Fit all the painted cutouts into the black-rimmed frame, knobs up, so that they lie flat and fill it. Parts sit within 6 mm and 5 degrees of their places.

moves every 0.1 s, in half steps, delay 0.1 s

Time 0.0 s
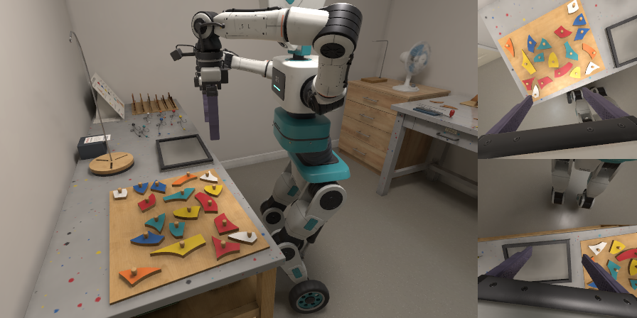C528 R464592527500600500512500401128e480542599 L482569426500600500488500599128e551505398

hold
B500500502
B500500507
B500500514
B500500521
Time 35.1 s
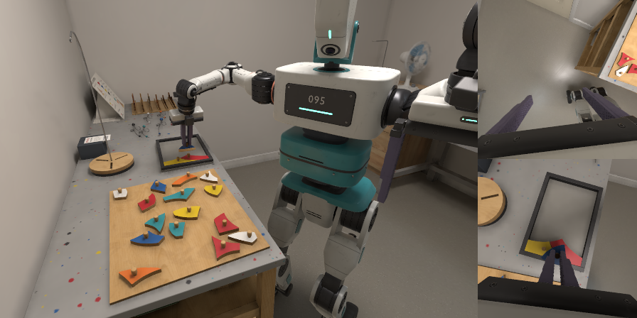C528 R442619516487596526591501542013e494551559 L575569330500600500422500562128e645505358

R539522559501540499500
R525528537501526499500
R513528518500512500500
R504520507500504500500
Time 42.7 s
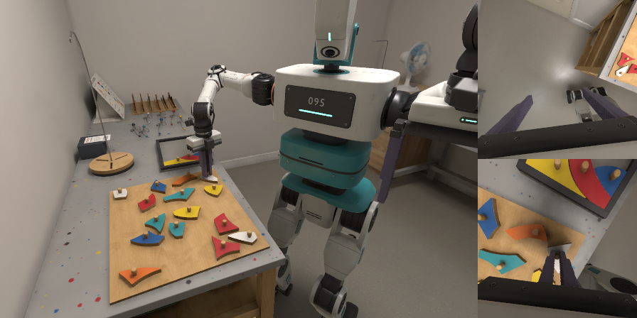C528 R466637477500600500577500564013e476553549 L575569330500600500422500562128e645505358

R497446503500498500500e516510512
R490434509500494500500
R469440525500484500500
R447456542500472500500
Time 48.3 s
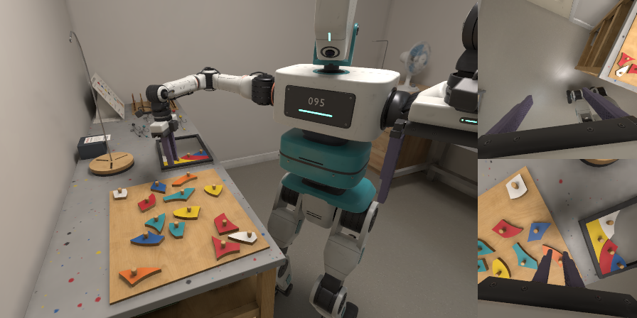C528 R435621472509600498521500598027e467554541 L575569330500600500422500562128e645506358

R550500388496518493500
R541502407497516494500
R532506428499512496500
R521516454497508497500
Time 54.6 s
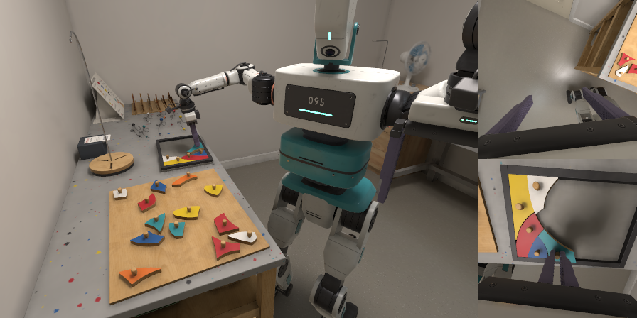C528 R447633540514599504473500596013e507553563 L575569330500600500422500562128e645505358

R501516499e501510499
R504510496
R507504496
R507502496
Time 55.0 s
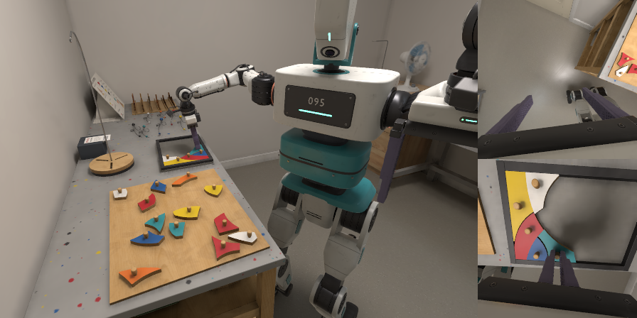C528 R447635540514599504473500596013e507554563 L575569330500600500422500562128e645505358

hold
hold
hold
R503500500499500499513
hold
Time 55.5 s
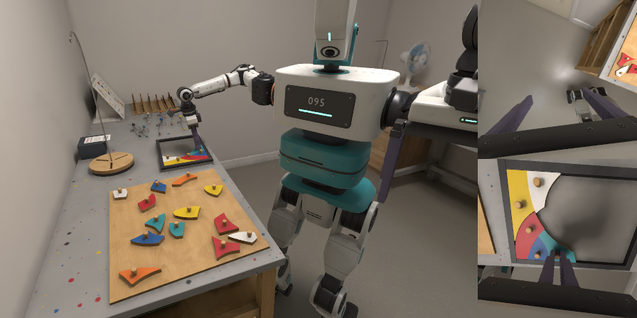C528 R448636539514599504473500596013e508554563 L575569330500600500422500562128e645505358

hold
hold
hold
hold
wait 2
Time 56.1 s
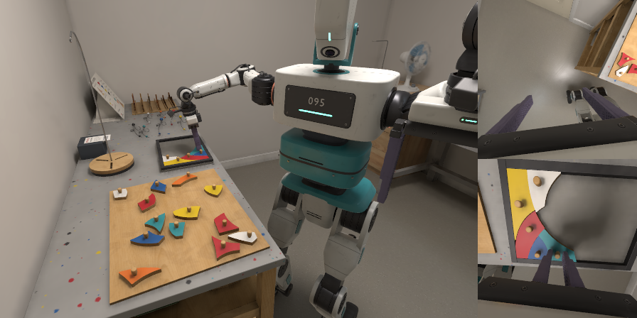C528 R448636539514599504473501596026e508554563 L575569330500600500422500562128e645505358

R499488499
R499472499
R497452494
R497440484e500492500
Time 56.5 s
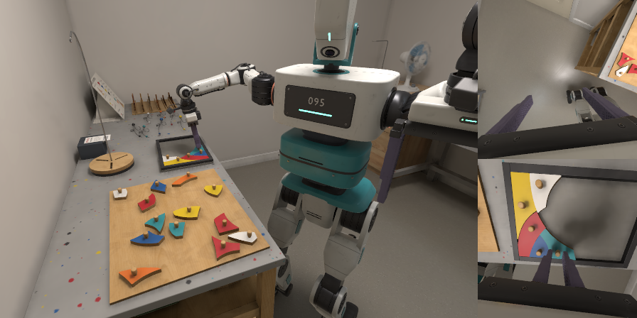C528 R448631539514599504473500596026e508553563 L575569330500600500422500562128e645505358

R490446458501502501500e485500498
R480464432500504503500
R470482403500506503500
R467494382498506504500e418506474
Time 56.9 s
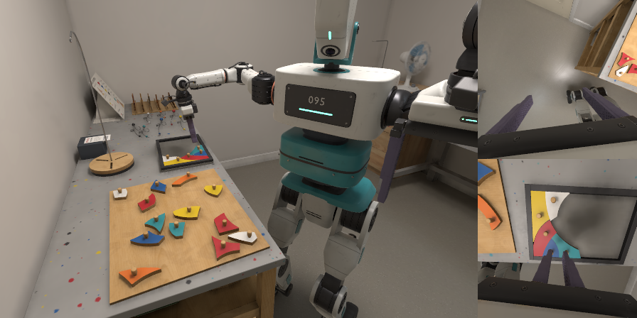C528 R445621528513599503475500597026e504552562 L575569330500600500422500562128e645505358

R465500371498506504500e411508467
R464500366497506505500e403506455
R462500365497508505500e403502445
R462500365497508505500e403502436
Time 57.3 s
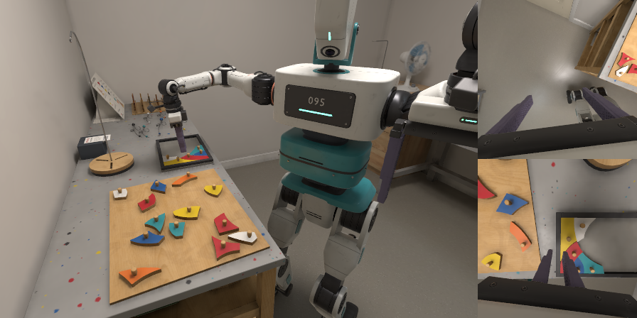C528 R437621500509600502480500598026e485553555 L575569330500600500422500562128e645505358

R462500368497508505500e406502425
R462500368498508507500
R462500368498506507500
R462500368498506507500
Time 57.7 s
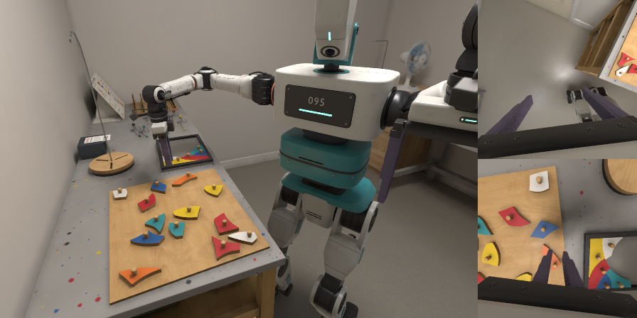C528 R429621471506600501486500599026e464553538 L575569330500600500422500562128e645505358

R463500372498508507500
R467500379498506507500
R470500398498504504500
R475506421498504504500e474498426
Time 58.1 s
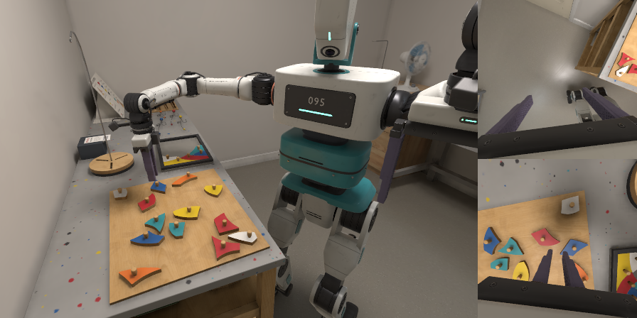C528 R422621443502600500490500600026e450554516 L575569330500600500422500562128e645505358

R483518448498504504500
R490528471
R496534490
R497532497
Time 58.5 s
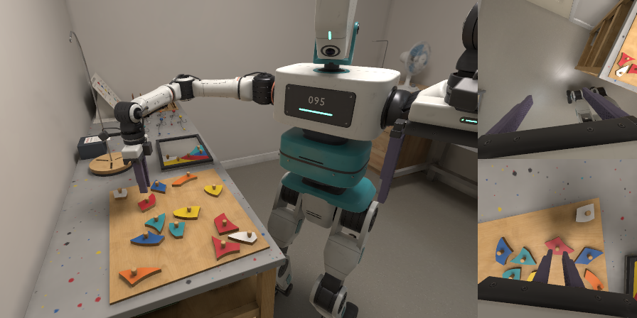C528 R419625433501600500492500600026e446555503 L575569330500600500422500562128e645505358

R499522501
R499512501
R500506503
hold
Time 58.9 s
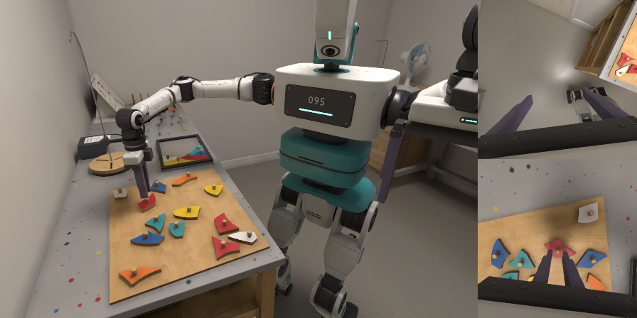C528 R419630433500600500492500600026e446556503 L575569330500600500422500562128e645505358

R500500500
hold
R500502500
R500510500
R499520501
R497528500
